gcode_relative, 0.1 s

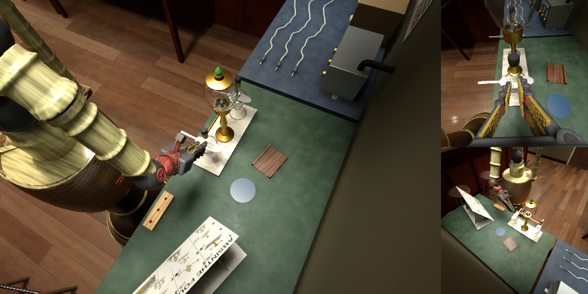R 448 193 1046, 7 72 -70, 99 -10 0, 15. Base. Camera 727 -133 1862, -23 39 -89, 92 40 -6

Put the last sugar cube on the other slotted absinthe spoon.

G91 G1 X1.2 Y5.0 Z-3.7 A0.0 B0.0 C0.0 S0.0
